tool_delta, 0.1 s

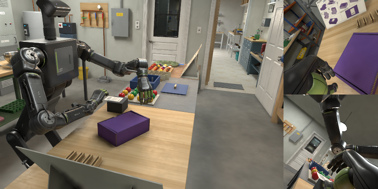R -249 512 1320, 24 50 83, 14 -86 48, 31, tips 15 24 125, 21 69 126, 4 70 125, -12 70 122, -28 73 109. L 14 460 1145, 0 100 0, -25 0 97, 16, tips 15 -31 124, 21 -62 125, 4 -62 125, -13 -63 121, -28 -65 109. Base. Camera 617, 1 34 94, 100 -3 0

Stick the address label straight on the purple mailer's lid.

R498491531494500500491t500505499i500497499m500498500r500498500l500498500 L500500500500500500499t500500500i500500500m500499500r500500500l500500500 B500500500
